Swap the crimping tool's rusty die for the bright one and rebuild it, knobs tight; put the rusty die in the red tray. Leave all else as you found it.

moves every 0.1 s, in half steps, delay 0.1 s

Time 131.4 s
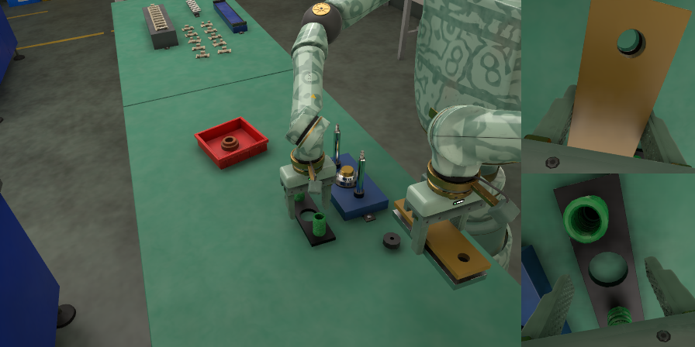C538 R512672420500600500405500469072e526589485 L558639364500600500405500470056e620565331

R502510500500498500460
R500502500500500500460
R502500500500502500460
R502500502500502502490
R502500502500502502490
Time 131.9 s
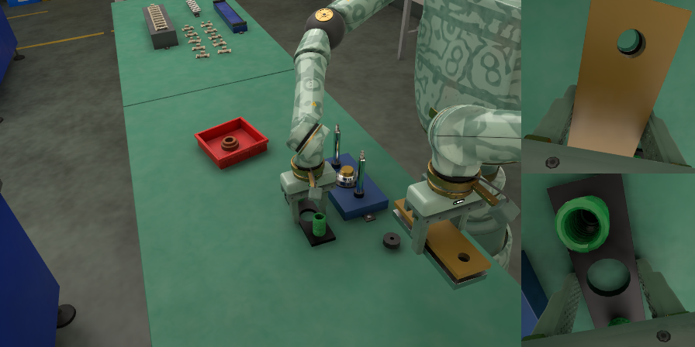C538 R512674420500600500405500469056e527589484 L558639364500600500405500470056e620565331

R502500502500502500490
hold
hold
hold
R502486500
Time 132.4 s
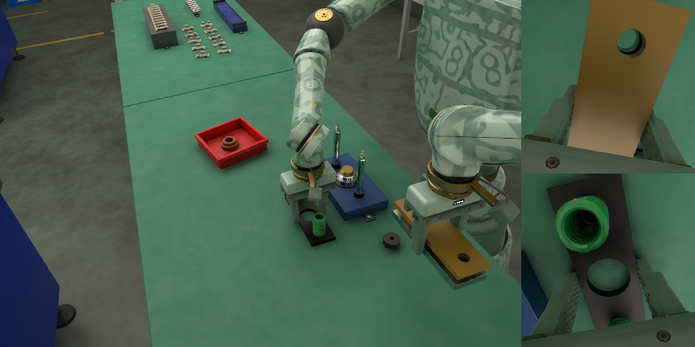C538 R512674420500600500405500469056e527590484 L558639364500600500405500470056e620565331

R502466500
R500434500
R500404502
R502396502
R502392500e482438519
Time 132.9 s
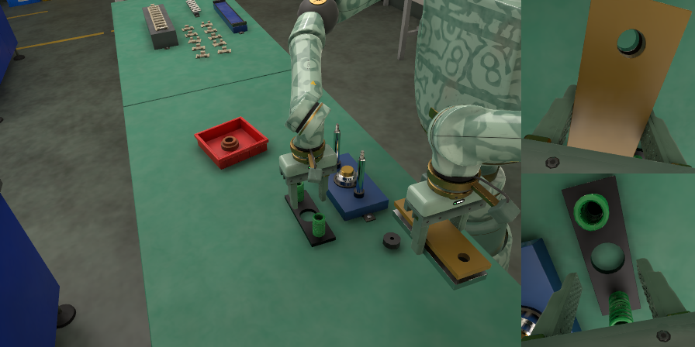C538 R512660420499600500405499469049e523582487 L558639364500600500405500470056e620565331

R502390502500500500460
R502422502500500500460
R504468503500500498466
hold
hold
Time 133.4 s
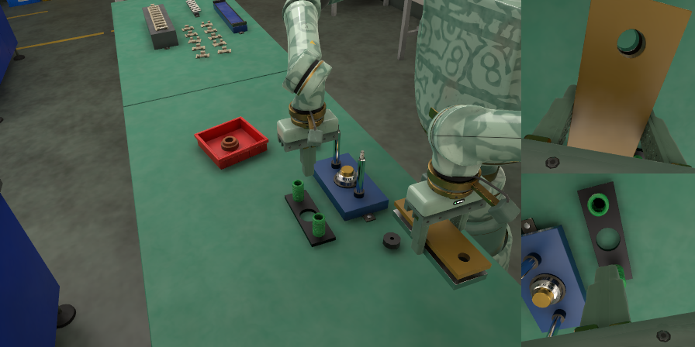C538 R512642420500600500405500469000e520569490 L558639364500600500405500470056e620565331

R502498502
hold
R502504502500500500540
R502522502500500500540
R502542502500500500540
